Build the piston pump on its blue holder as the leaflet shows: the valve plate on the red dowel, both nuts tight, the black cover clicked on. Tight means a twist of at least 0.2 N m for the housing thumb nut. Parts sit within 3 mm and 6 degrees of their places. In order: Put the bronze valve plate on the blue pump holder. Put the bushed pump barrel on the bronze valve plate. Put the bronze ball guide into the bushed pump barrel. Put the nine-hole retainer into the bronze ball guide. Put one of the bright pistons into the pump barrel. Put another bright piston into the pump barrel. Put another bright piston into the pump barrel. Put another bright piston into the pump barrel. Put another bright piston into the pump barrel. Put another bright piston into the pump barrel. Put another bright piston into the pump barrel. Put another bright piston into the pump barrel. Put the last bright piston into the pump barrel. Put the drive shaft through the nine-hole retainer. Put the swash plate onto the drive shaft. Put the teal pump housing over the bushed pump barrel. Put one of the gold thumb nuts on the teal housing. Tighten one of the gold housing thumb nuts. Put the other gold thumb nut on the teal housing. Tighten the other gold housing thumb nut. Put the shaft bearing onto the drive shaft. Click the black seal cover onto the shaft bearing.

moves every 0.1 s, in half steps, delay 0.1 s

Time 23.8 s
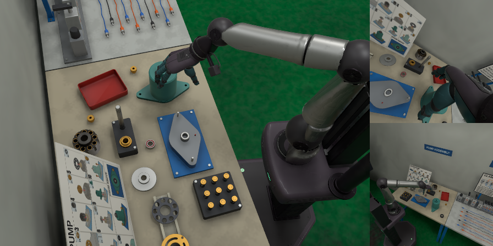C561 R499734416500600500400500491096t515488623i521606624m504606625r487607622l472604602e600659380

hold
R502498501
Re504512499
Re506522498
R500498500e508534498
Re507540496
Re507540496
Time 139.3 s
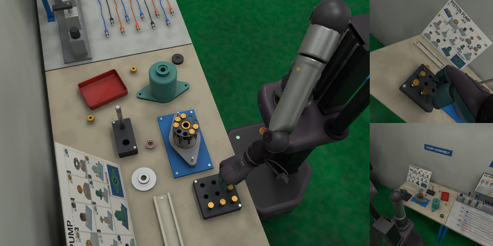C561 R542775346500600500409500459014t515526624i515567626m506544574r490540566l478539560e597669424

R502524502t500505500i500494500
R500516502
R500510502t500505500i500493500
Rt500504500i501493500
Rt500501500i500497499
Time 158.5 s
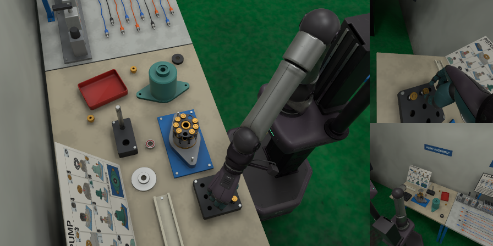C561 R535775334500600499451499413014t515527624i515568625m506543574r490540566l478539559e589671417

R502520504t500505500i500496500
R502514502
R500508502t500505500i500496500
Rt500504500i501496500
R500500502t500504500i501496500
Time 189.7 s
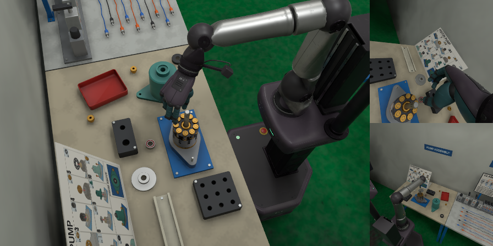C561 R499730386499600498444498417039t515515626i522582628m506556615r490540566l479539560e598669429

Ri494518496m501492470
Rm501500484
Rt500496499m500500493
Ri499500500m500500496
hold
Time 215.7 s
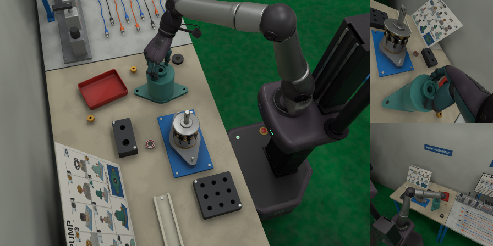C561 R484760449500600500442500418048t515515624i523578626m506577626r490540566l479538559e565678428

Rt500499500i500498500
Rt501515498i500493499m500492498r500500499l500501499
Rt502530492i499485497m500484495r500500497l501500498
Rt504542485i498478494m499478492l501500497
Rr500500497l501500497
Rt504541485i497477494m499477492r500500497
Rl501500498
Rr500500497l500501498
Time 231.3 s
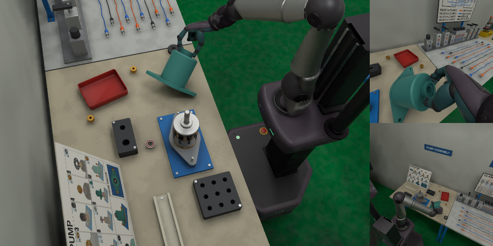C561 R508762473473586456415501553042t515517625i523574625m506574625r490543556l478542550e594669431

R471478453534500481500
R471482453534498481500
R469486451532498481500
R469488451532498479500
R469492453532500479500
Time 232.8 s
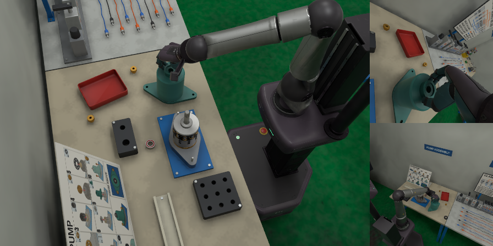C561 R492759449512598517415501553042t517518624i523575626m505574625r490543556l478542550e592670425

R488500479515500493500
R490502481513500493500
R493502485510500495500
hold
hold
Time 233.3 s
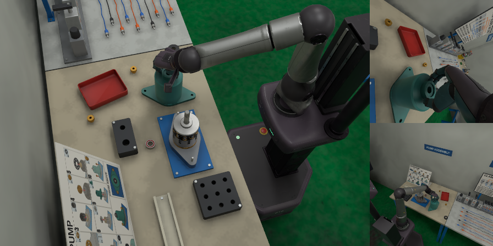C561 R490760445517595527415500553042t513517624i523574625m506574625r490543556l478542550e587671421

hold
R502500500
Rt506542485
R502502500t504533491i499483496m500483494
Rt501512498i500494499m500494498
R502500500t500499500i500501500m500501500
Rt500497500i500503500m500503500
Rt500496500i500505500m500505500
Rt502485499i500516500m500516500r500498503l500498504
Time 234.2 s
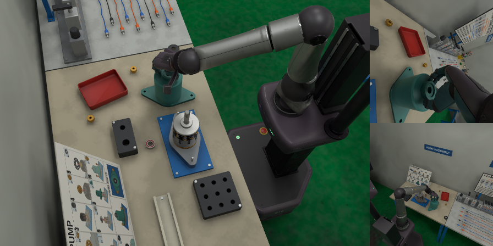C561 R490760445517595527415500553048t512514624i523576625m505578626r490543556l478542550e586672420

Rt502488500i500518500m501513500r500498506l500499503
R502500504t502494500i500516499m501506500r500500505l501498505
Rt501501500i500505499r500500503l501499503
Ri500496500r500500502
Ri500493500r500500502l500500502
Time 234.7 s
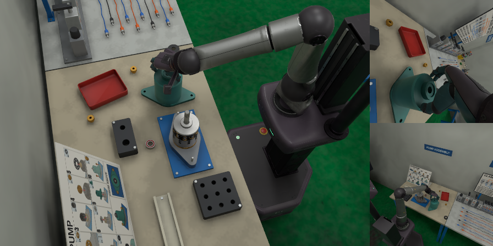C561 R490760445517595527415500553073t515504624i523595625m506589626r490541562l479539556e586672420

R502498504r500500502
R503498506r500500502l500500502
Rl500500502
Rr500499501
Rr500499501
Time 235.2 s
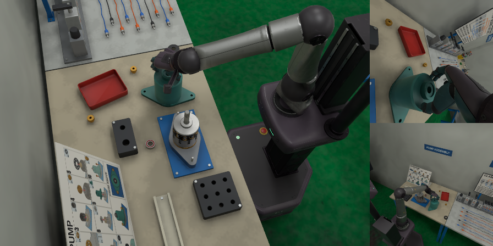C561 R490760445517595527415500553069t515505624i523589625m506589626r490541565l478539559e586672420

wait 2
R502484500
R502470500500498500500
R502466502498492498500
R502474504494482497500
R502484504487472495500
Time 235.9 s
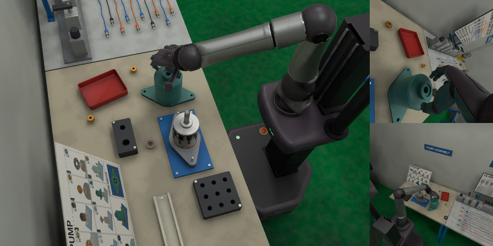C561 R490756445517595527414501551069t515505624i523589625m506589626r490540566l478539559e588671421

R502490502484462496500
R502494504482458496500
R502494504482456498500
R502496504482456498500
R504496504484454500500
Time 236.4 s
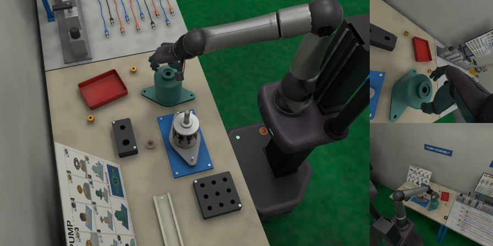C561 R490755445514597520404508526069t515505624i523589625m506589626r490540566l478539559e593670426

R504496504484454500500
R503496506484454500500
R503494506484454502500
R502496504484454502500
R502496504486454503500
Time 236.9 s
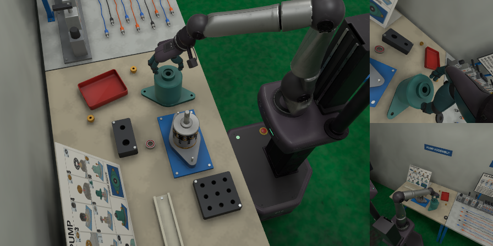C561 R490754446509599513401510493069t515505624i523589625m506589626r490540566l478539559e594669430

R502496504486452503500
R502496504486452503500
R502496504486452503500
R502498504486454505500
R502498504487458507500
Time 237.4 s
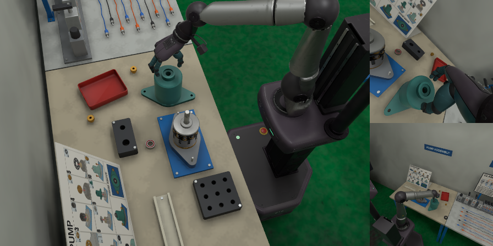C561 R490754446504600505409506459069t515505624i523589625m506589626r490540566l478539559e591670432

R502498504490466505500
R502500502494476505500
R502500500496486502500
hold
hold
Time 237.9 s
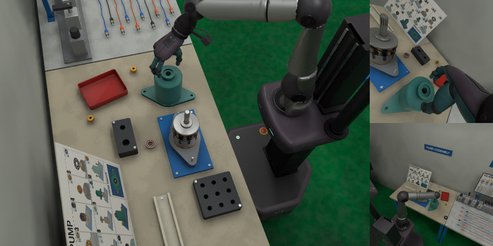C561 R490754446500600500418500442069t515505624i523589625m506589626r490540566l478539559e587671434

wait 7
R502500500
hold
hold
hold
R502498500
hold
hold
R502512500
R504526498
R504536500
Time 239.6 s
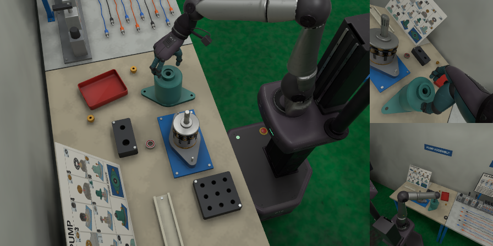C561 R490754446500600500419500442069t515505624i523589625m506589626r490540566l478539559e587671434

R504534500
R502524502
hold
hold
Rt500506500i500493500m500495499
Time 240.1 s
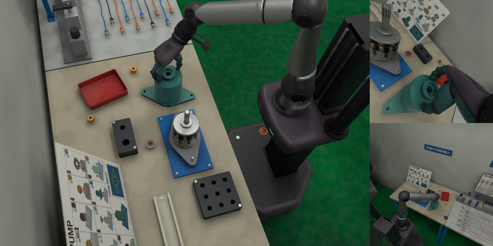C561 R491760445500600500419500442069t515505624i523589625m506589626r490540566l478539559e585671434

hold
Rt500506501i500494501m500495500
Rt500505500i500494500m500495500
R502498500t500504500m500495500
Rt500503500i500495500m500495500
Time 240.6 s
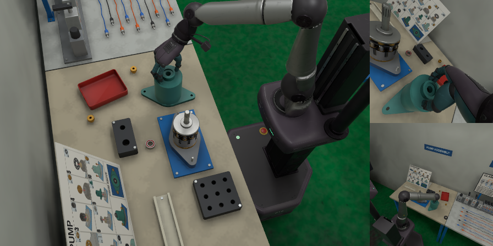C561 R491760445500600500419500442055t515512625i523581625m506583625r490540566l478539559e584671434

Rt500504500i501495500m500495500
Rt500504500m500495500
Rt500504500i500501500m500495500
Rt500508499i499496499m500497499
Rt502524495i498488498m500490497r500500498l501500498
Rt503538488i498480495m499482494r500500497
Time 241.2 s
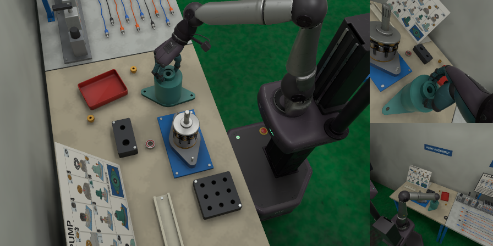C561 R491760445500600500419500442045t515517624i524576625m506576625r490540566l478539559e585671434

Rt504540486i498479495m499480493l501501497
Rt504541485i498477494m499479493r500500497
Rr500500497l501500498
Rm500479493l500500498
Rt504541485r500500497l500500498
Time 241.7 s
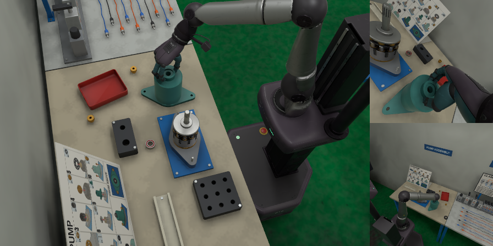C561 R491760445500600500419500442041t515519624i524574625m506575625r490540561l479540555e585671434

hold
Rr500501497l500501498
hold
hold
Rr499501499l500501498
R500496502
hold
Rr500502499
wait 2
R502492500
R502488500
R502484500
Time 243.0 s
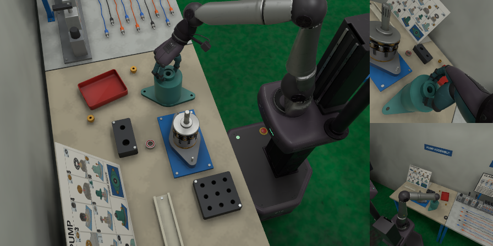C561 R491760445500600500419500442042t516518624i524574625m506575625r490543556l478542551e584671434

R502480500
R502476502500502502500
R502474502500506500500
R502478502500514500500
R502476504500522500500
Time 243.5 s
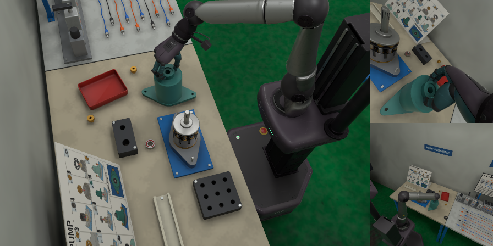C561 R490758445500600500418500443041t516518624i525573625m506576625r490543556l478542551e586671434

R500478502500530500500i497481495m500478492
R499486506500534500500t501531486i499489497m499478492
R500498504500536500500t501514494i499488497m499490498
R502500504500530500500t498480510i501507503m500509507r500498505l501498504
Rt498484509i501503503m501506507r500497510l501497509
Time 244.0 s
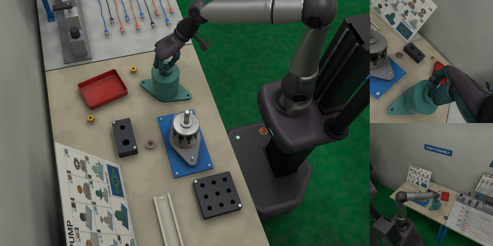C561 R490754446500600500408500460000t517552615i523557622m505553618r490543556l478542551e591670433

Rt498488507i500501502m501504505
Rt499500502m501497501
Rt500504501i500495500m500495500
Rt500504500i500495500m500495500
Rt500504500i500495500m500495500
